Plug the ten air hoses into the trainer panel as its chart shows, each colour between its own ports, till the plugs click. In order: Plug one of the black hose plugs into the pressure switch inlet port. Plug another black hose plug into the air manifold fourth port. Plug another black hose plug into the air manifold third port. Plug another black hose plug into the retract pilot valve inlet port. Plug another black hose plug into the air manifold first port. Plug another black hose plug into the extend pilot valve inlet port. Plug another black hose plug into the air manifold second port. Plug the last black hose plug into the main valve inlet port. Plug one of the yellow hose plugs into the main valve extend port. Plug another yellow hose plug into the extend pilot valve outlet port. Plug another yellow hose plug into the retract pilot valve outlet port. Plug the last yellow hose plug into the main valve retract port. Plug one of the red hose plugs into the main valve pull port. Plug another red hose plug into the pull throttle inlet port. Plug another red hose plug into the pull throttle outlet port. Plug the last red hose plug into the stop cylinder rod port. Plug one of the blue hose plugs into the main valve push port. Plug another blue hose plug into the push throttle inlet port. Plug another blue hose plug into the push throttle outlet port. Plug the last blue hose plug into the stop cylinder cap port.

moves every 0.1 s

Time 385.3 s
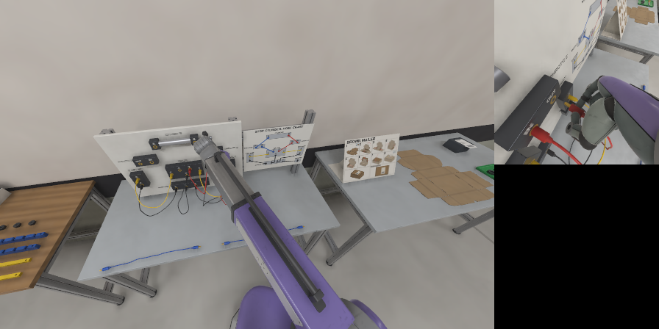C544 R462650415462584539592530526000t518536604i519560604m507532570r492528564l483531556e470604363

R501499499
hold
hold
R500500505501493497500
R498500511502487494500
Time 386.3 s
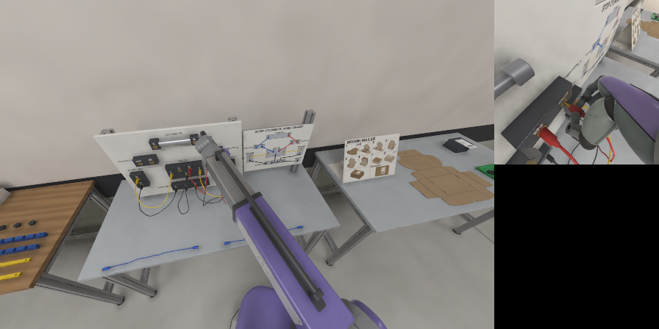C544 R461650420462585535589524539000t518536604i519560604m507532570r492528564l483531556e470605366

R500499502
R500499502
R500499502
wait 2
Rt500503498r500501499
hold
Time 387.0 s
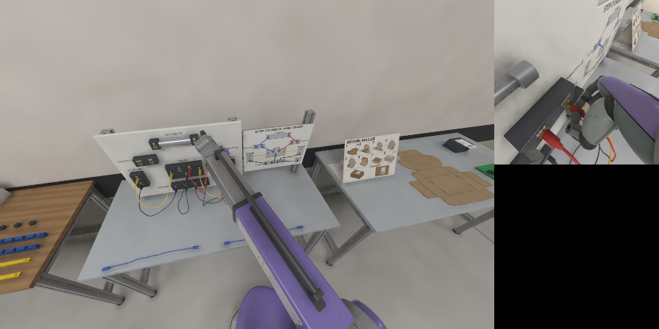C544 R461650421462585536589524539000t518535604i519560604m507532570r492529564l483531556e470605368

hold
R501499500t501505497i501493496
R500499501
R500499502i501492495
R499499504t501507496i502491494
R498499505t501509496i502489494
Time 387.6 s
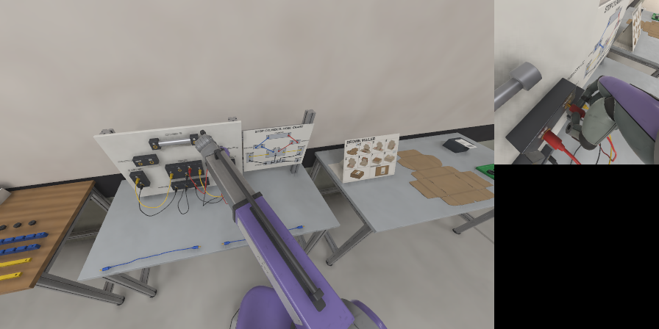C544 R461650422462585536589524539000t518536604i519559604m507532570r492529564l483531556e470605368

R498499505t502511495i503488493
R498499505t502512493i503487492
R498499506t502514492i503486491
R498499507
R497499508i503485490
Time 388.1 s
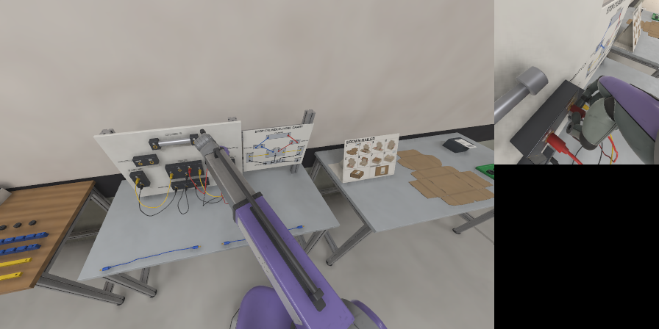C544 R462652422462585536589524540000t517536603i519559603m507532570r492529564l483531556e471607369

R497500507t503514492
hold
hold
hold
R498499503
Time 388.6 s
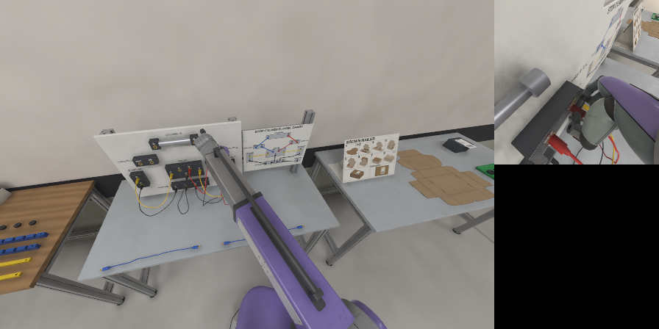C544 R462652422461585536589524539000t517536603i519559603m507532570r492529564l483531556e471607369

R499499501
R501499498
R501499496
R502499496
Rt500514491
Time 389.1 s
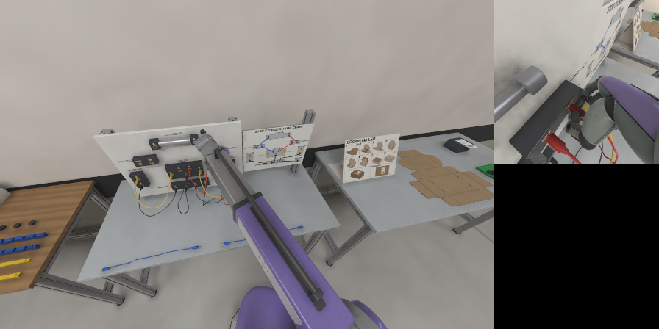C544 R461650423462585536589524539000t519536604i520559603m507532570r492529564l483531556e469605369

hold
R501498497
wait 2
R501498498t500507496i501492496
R501498499t500499500i500500499r500500499
Ri500501500r500500499
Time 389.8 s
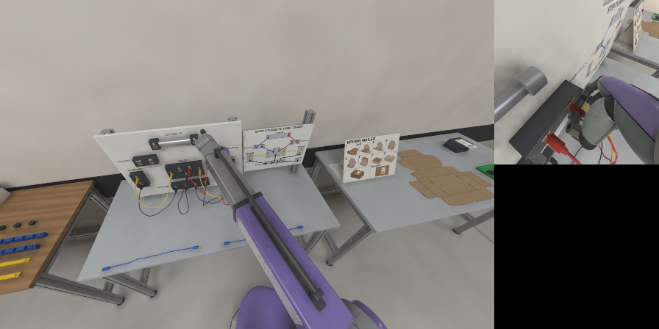C544 R461650423462585536589524539000t519536604i520560604m507532570r492529564l483531556e469605369

R501499499r499500500
R500499500t500499500r499500500
Rt500498500i500501500r500500499
R501498499t499495499i499504500m500500501r500500501l500500501
R502497498t499491501i498509501m500501508r500500505l500500506
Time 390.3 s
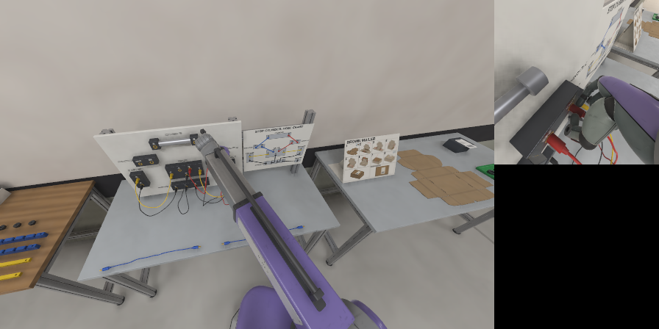C544 R461650423462585536589524539002t518531604i519564604m507532570r492529565l483531557e469605370

R503494496m500501511r500499506l500500509
R504491493t500496500i499504501m499502511r500501508l500501510
R506485488m499503508r499502506l500501505
R509481483m499503506r499502505l500501504
R511479474m500501503
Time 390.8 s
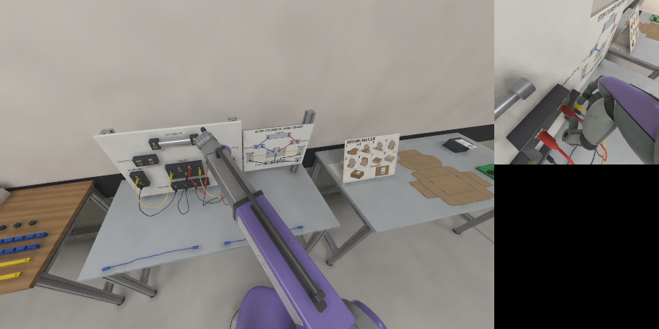C544 R463645419462585536589524539012t518526604i518570605m506535584r491530575l482532567e471601366

R512480466t499500500m500501502r500501502l500501502
R511483464l500501502
R510489468m500501501l500500502
R506494480m500500501
hold
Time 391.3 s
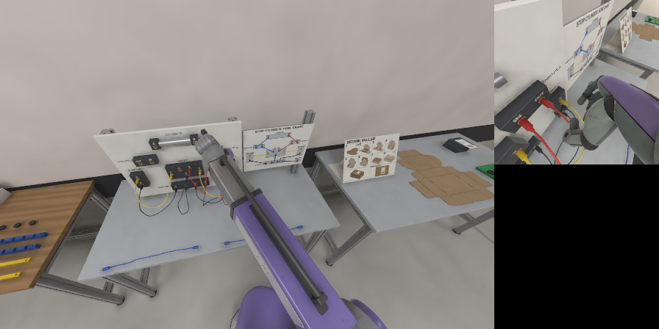C544 R467638405462585536589524539012t517526604i518570605m506536586r491531578l482532570e476595352

Rl500500501
hold
hold
R505497488499496499500
R510495476498491497500
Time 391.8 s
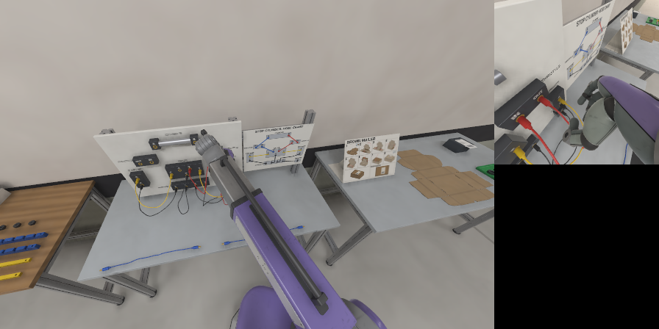C544 R468638402461586534588523542012t517526604i518570605m506536587r491531578l481532570e477595351

R520493465498485496500
R527493461498482495500
R532494459498480495500
R532496461498480494500
R529499470498480494500
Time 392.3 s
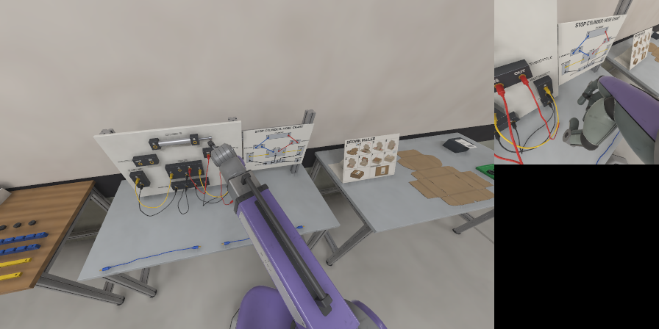C544 R481636383461590519573517566012t517526604i518570605m506536587r491531578l481532570e493593333

R526506483498480494500
R520521500499480494500
R515536512500480494500
R512547516500480493500
R510550514500480494500
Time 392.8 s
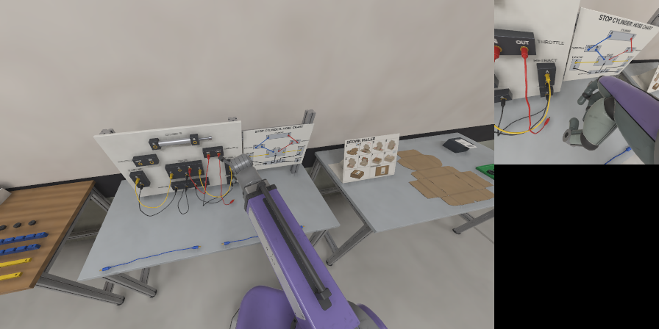C544 R489651384467594505548512587012t517526604i518570605m506536587r491531578l481532570e505603332

R509550511501481494500
R508549509502481494500
R505547511502481494500
R502546516502480494500
R499546521503480495500
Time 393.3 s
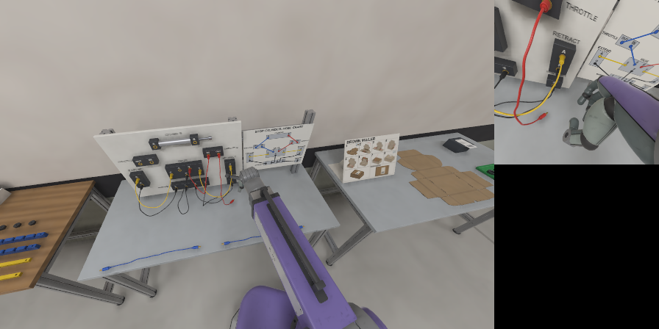C544 R491675391477597497517507598012t517526604i518570605m506536587r491531578l481532570e510622339

R498546524504480495500
R498546524504481495500
R498544522504482495500
R498540515503484496500
R499533508503487497500
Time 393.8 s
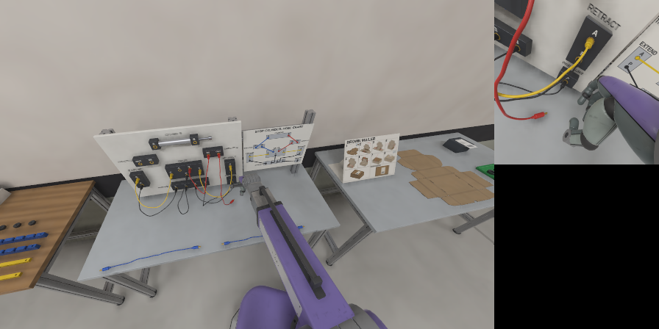C544 R490697400486599496486502599012t517526604i518570605m506536587r491531578l481532570e512640351

R500519502502492499500
R501507500
hold
hold
hold
R502497493500496501500
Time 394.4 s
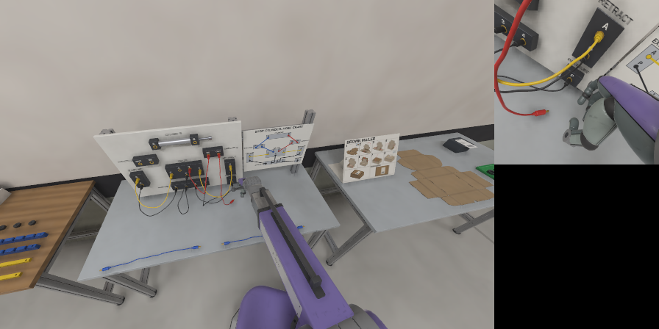C544 R490700401486599497482500598012t517526604i518570605m506536587r491531578l481532570e513645352

R504497487500491503500
R507502485499486504500
R508510488498483505500
R504518495498482505500
R499525500497481505500
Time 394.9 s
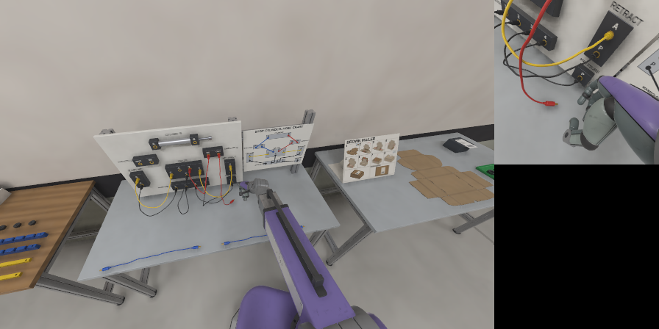C544 R492703395482598492460500592012t517526604i518570605m506536587r491531578l481532570e521648352

R495529503497481505500
R494529504497481506500
R492528505497482506500
R489527506497482505500
R483524508497486503500
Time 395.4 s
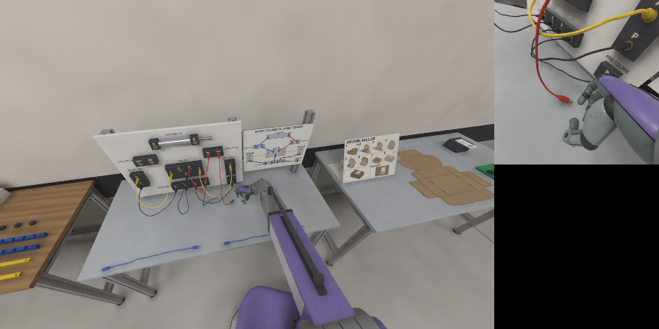C544 R489716397478596482436500577012t517526604i518570605m506536587r491531578l481532570e525662365

R477520510498490502500
R474513510498494501500
R475507509
R485501506
R494499502i499500500
